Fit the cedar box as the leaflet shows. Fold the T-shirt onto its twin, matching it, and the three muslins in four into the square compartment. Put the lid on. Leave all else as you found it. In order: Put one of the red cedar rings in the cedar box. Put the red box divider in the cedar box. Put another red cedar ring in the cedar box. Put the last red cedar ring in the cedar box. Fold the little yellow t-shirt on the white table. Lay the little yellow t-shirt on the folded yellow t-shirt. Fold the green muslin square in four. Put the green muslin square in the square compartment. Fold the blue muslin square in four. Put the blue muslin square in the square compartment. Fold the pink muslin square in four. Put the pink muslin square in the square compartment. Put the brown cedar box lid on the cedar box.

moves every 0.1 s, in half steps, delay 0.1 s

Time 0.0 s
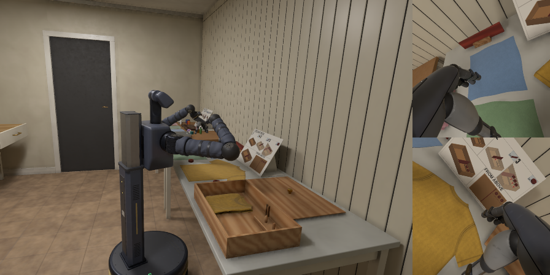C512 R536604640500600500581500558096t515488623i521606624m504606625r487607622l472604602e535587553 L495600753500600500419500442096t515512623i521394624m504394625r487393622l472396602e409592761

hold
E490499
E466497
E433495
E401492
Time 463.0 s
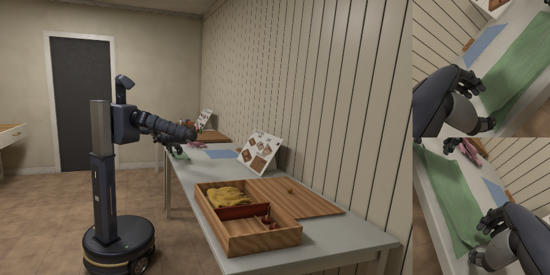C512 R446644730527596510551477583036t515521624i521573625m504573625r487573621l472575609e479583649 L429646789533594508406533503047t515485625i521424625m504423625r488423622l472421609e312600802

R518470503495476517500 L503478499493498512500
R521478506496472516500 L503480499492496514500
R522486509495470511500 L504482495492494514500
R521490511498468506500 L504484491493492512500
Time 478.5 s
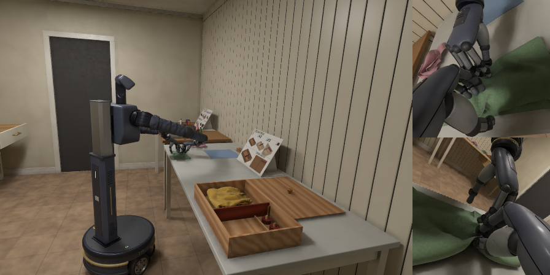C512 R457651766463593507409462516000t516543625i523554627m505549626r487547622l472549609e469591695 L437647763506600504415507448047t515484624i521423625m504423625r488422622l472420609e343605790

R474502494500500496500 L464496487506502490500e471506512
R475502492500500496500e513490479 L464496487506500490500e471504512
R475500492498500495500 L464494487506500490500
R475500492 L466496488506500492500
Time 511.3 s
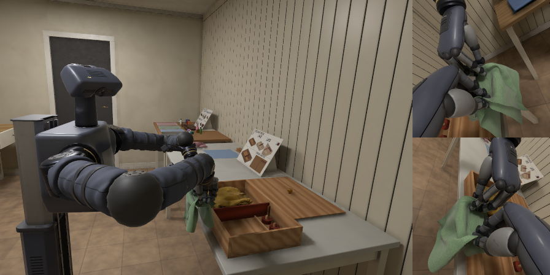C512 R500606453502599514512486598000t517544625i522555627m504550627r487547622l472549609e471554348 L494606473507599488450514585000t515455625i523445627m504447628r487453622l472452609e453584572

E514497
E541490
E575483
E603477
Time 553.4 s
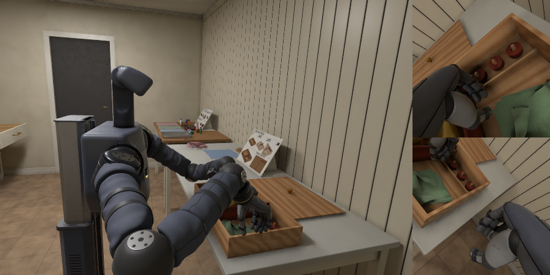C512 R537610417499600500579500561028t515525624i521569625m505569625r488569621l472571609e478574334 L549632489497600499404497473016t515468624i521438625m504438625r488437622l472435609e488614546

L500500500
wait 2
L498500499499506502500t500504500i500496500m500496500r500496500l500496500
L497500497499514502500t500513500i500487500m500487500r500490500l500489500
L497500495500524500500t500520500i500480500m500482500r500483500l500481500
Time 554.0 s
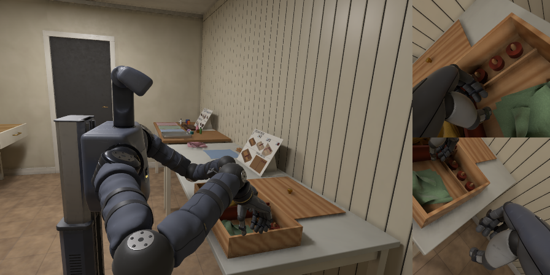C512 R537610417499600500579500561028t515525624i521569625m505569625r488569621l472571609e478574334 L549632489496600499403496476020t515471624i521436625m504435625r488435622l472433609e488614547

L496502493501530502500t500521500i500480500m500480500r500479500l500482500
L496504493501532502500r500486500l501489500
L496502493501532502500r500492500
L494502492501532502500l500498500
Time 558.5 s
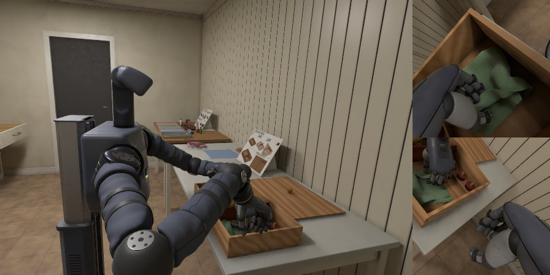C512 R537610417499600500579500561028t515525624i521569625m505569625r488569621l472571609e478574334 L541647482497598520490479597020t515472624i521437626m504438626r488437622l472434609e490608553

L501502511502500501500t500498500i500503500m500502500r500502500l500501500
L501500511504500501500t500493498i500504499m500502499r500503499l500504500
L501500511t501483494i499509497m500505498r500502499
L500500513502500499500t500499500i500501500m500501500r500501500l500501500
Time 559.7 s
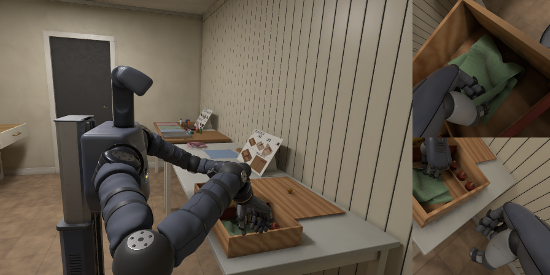C512 R537610417499600500579500561028t515525624i521569625m505569625r488569621l472571609e478574334 L542648490497596526490474596001t516461623i521445624m504444625r488448622l472445609e488606556

L500500515
L499498510502500499500m500501500r500501500l501501500
Li500501500r500502500l501502500
hold
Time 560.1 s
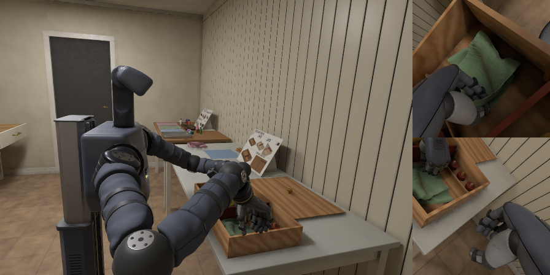C512 R537610417499600500579500561028t515525624i521569625m505569625r488569621l472571609e478574334 L541648493497596528490472596004t515463624i521445625m504444625r488449622l472446609e488606557

Lm500501500r500502500l500502500
Li500501500
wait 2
Lt500497499i500502499m500501500l500501500
Lt501486495i500508497m500504498
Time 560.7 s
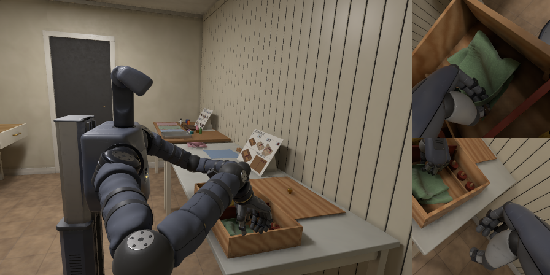C512 R537610417499600500579500561028t515525624i521569625m505569625r488569621l472571609e478574334 L542648493497596528490472596002t515463624i521446625m504446625r488451622l472449609e488606557

Lt503474489i499514494m501507497
Lt505466482i499519491m501510495
hold
Lr500501500
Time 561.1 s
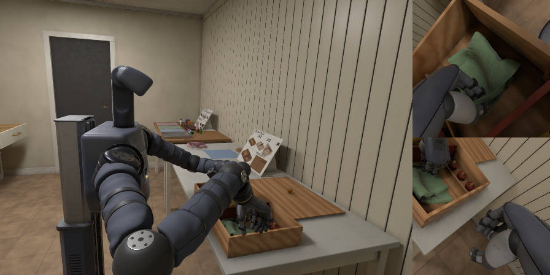C512 R537610417499600500579500561028t515525624i521569625m505569625r488569621l472571609e478574334 L542648493497596528490472596000t514458623i518446625m505447625r488451622l472450609e488606557

hold
Li501521490
Lm500510495r500501500l500501500
hold
Lt505469483
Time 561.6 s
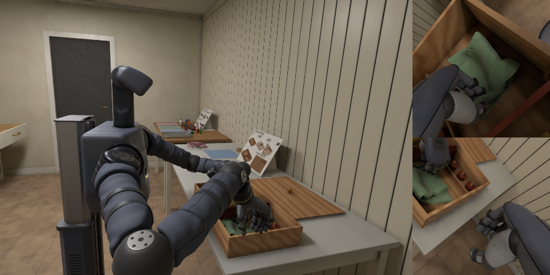C512 R537610417499600500579500561028t515525624i521569625m505569625r488569621l472571609e478574334 L542648493497596528490472596000t515457622i522446625m504447625r488452622l472450609e488606557

Li497521490
L500500500498500501500
L502500499494500500500
L504500495488502498500
L507500492482504499500
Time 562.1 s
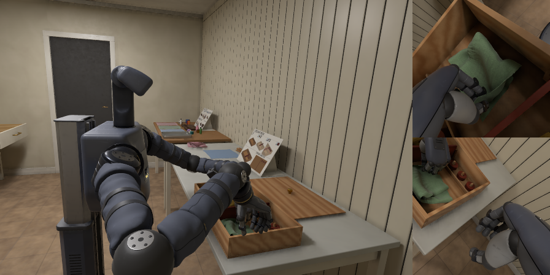C512 R537610417499600500579500561028t515525624i521569625m505569625r488569621l472571609e478574334 L542648493497597526490474596000t516457622i522446626m503448624r488452622l472451609e488606558

L509500490478504497500
L507502490475502499500
L507502490475502499500
L509500490473504498500
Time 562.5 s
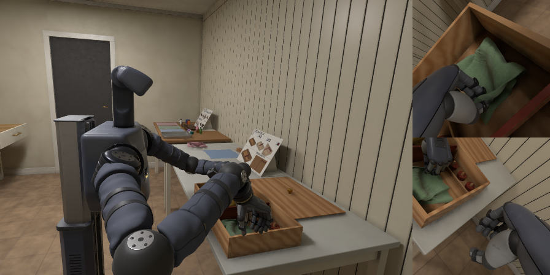C512 R537610417499600500579500561028t515525624i521569625m505569625r488569621l472571609e478574334 L543648490499600510492490599000t516457622i522446626m504448624r488452622l472451609e485609558

L509500492476504497500
L506502493482502499500
L506500495488500498500
L503500497494500500500
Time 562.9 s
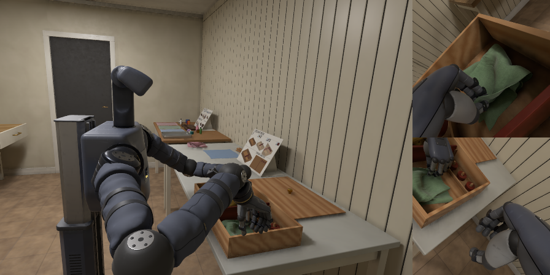C512 R537610417499600500579500561028t515525624i521569625m505569625r488569621l472571609e478574334 L545648487500600492494508600000t516457622i522446626m504448624r488452622l472451609e482613558

L501500498
hold
hold
Lt504471484i498520491m501509496
Lt502482491i498512494m501502498r499494501l499495501
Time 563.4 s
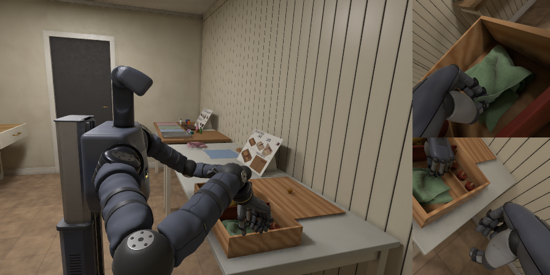C512 R537610417499600500579500561028t515525624i521569625m505569625r488569621l472571609e478574334 L546648487500599490494510599000t516457622i522446626m504448624r488452622l472451609e482613558

Lt501503499i500497498m501492500r500489500l499488501
Lt500516502i501488500m501487501r499479502l500481500
Lt500519503i501488500m500485502r500485500
Lt499516503i500490501l501492499
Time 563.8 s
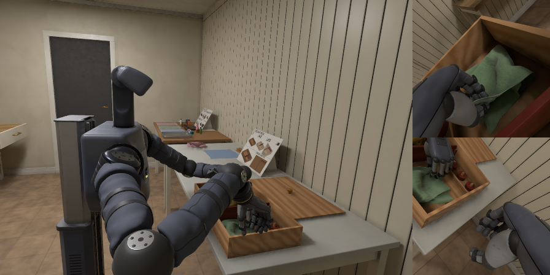C512 R537610417499600500579500561028t515525624i521569625m505569625r488569621l472571609e478574334 L546648487500599490494510599011t515465623i521438625m504438625r487437623l472436610e482613558

Lt500506501i500497500m500496500l501497499
Lt500501500
Lm500501500l500499500
Lt500499500
L500498500
hold
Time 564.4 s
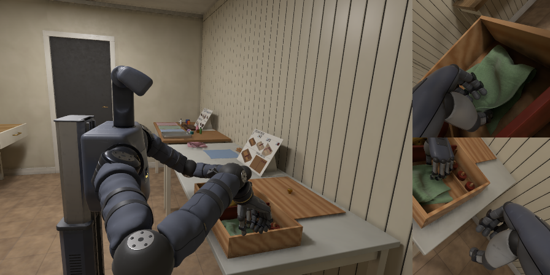C512 R537610417499600500579500561028t515525624i521569625m505569625r488569621l472571609e478574334 L546648487500599490494510599027t515474625i521433625m504432625r487432622l472430609e482613558

L500496500
hold
hold
L498498501
hold
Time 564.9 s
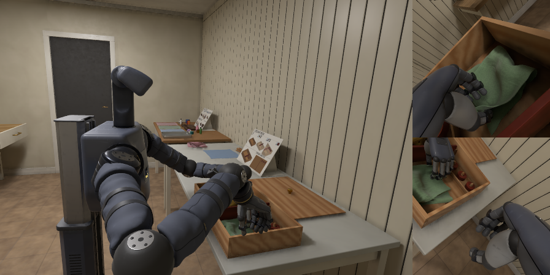C512 R537610417499600500579500561028t515525624i521569625m505569625r488569621l472571609e478574334 L546648487500599490494510599026t515474625i521433625m504433625r487432622l472430609e482613558

L500500500
hold
L500498500
L500492500e502492507
L500484500502498499500
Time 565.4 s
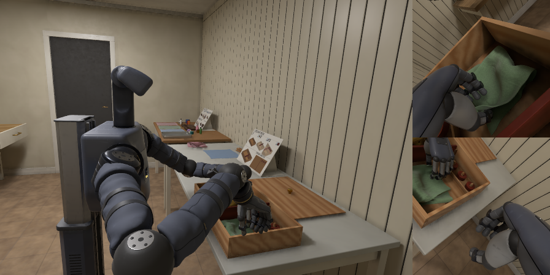C512 R537610417499600500579500561028t515525624i521569625m505569625r488569621l472571609e478574334 L546647487500599490494510599026t515474625i521433625m504433625r487432622l472430609e482613558

L499474502502496499500
L499468502502494501500
L499464502502494501500
L498464501502492501500
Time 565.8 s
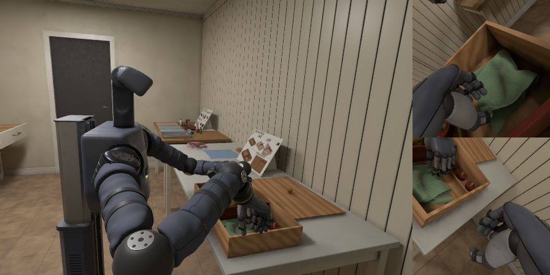C512 R537610417499600500579500561028t515525624i521569625m505569625r488569621l472571609e478574334 L546641487501600491491509599026t515474625i521433625m504433625r487432622l472430609e483610560

L495462503502488501500
L492460506504484501500
L484462510504478501500
L477466514502472501500
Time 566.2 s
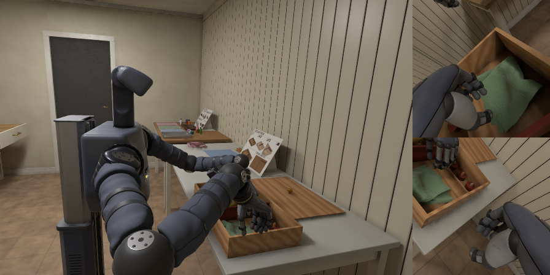C512 R537610417499600500579500561028t515525624i521569625m505569625r488569621l472571609e478574334 L544633488501600494480506598026t515474625i521433625m504433625r487432622l472430609e483607564

L474470517501468502500
L474472517501468502500
L475472515504468501500
L474472515504468501500
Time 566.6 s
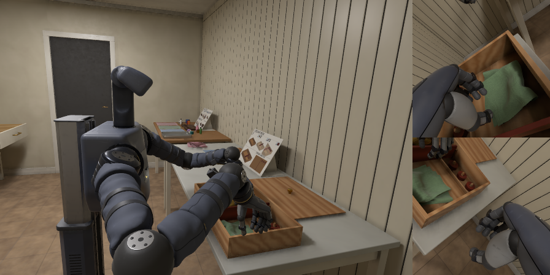C512 R537610417499600500579500561028t515525624i521569625m505569625r488569621l472571609e478574334 L539627492501600495460505592026t515474625i521433625m504433625r487432622l472430609e479606569

L474472515501468502500
L475474515501468502500
L475474515503468503500
L476472518503468503500
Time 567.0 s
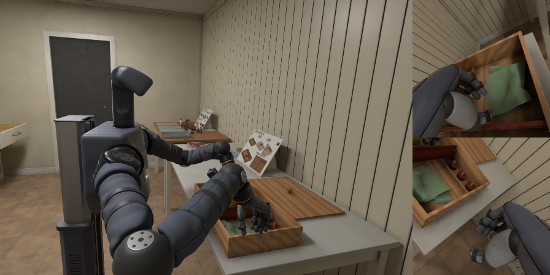C512 R537610417499600500579500561028t515525624i521569625m505569625r488569621l472571609e478574334 L534621495501600497439503579026t515474625i521433625m504433625r487432622l472430609e475604574

L476472516502468501500
L476474516502470501500
L479480513501476502500
L488486507501484502500
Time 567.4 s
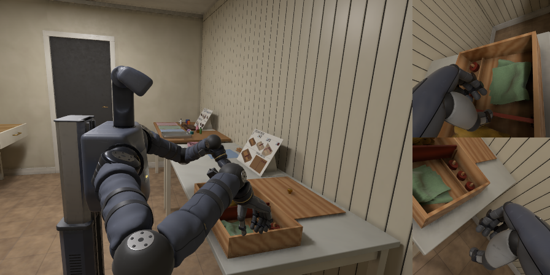C512 R537610417499600500579500561028t515525624i521569625m505569625r488569621l472571609e478574334 L528614499500600499420501560026t515474625i521433625m504433625r487432622l472430609e473601577

L495494503502492501500
hold
hold
L501500498t500501500m500499500r500499499l500499500
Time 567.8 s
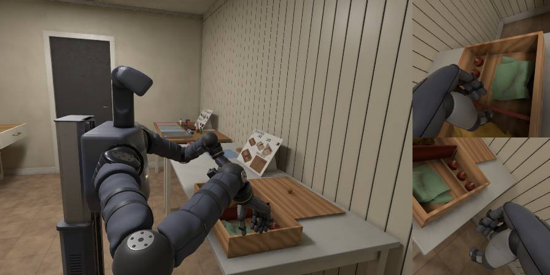C512 R537610417499600500579500561028t515525624i521569625m505569625r488569621l472571609e478574334 L527613500500600500417500556026t515474625i521433625m504433625r487432622l472430609e474601577

L509506492500494500500t500502500i500498500m500498500r500498500l500498500
L517512484500488500500
R501500498 L527520473499482502500
L536526465501476502500
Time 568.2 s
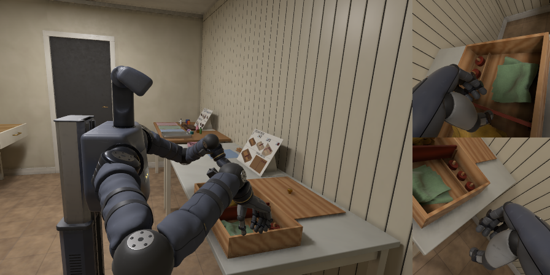C512 R537610417500600500579500561028t515525624i521569625m505569625r488569621l472571609e478574334 L529615497500600500414500550030t515475625i521431625m504431625r487431622l472428609e475602575

L539528462502472501500
L539528462501472498500
L539528462500472500500
L538528463500472500500
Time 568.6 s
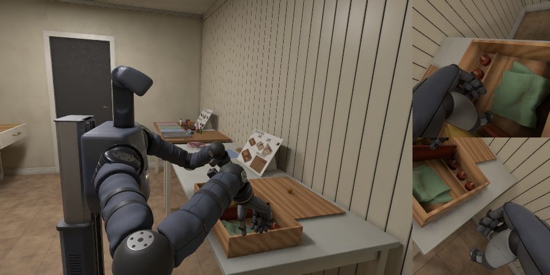C512 R537610417500600500579500561028t515525624i521569625m505569625r488569621l472571609e478574333 L539622488498600500404498529030t515476625i521431625m504431626r487430622l472428609e485607562

L539528462500474500500
L539528462502474501500
L539526462500472500500
L536528463500472500500
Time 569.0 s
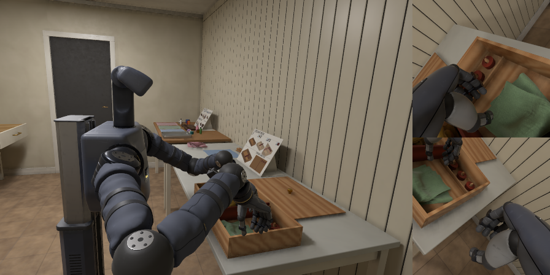C512 R537610417500600500579500561028t515525624i521569625m505569625r488569621l472571609e478574333 L548628479497600500400497508030t515476625i521431625m504431626r487430622l472428609e491609549

L536530465500474500500e521502446
L535530467500476500500e519500449
L527530473501480498500
L518534480501486498500
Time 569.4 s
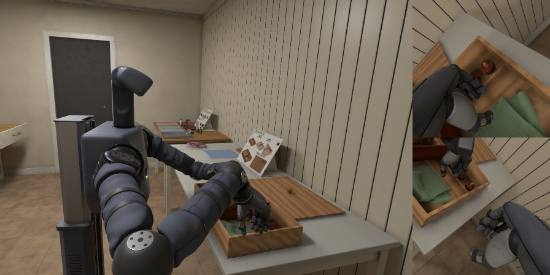C512 R537610417499600500579500561028t515525624i521569625m505569625r488569621l472571609e478574333 L555635472497600500401497490030t515476625i521431625m504431626r487430622l472428609e494610538

L510534488
L504532493500498500500
L501532496
L501532498
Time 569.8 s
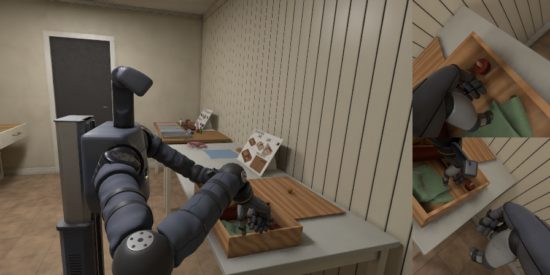C512 R537610417500600500579500561028t515525624i521569625m505569625r488569621l472571609e478574333 L557643470497600500401497486030t515476625i521431625m504431626r487430622l472428609e493613535

L501530498
L501528498
L501524498
L500516500
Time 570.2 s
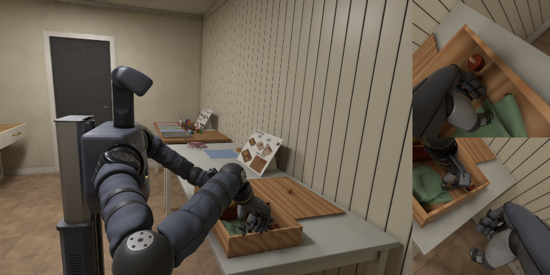C512 R537610417499600500579500561028t515525624i521569625m505569625r488569621l472571609e478574333 L557649470497600500401497486030t515476625i521431625m504431625r487430622l472428609e492615534

hold
hold
hold
L496502499t500494500i500504500m500505500r500506500l500505500
L494502498
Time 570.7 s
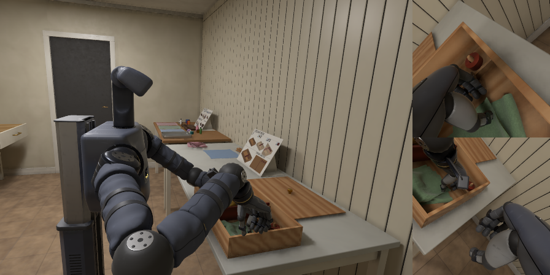C512 R537610417499600500579500561028t515525624i521569625m505569625r488569621l472571609e478574333 L557650469497600500401497486028t515474625i521431625m504432626r487432622l472429609e491616534

L494500500499500502500t500494500i500504500m500506500r500506499l500505500
L494500500t500495500i500504500m500506500r500506499l500505500
L494500500t500495500i500504500m500506500r500506500l500505500
L494502498499500502500t500495500i500505500m500506500l500505500
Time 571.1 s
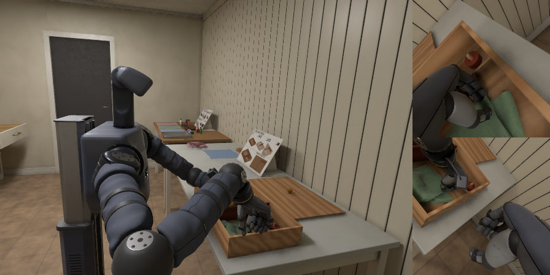C512 R537610417499600500579500561028t515525624i521569625m505569625r488569621l472571609e478574333 L555650469496600499401496486016t515469625i521436625m504439626r487439621l472436609e491616535

L494502498t500494500i500505500m500506500r500505500l500505500
L494500500499500502500t500494500i500505500m500506500r500506500l500505500
L496502501501500502500t500493499i500506500m500507499r500506500l500506500
L496502499501500502500t500492499i500506500m500507499r501506500l501506500
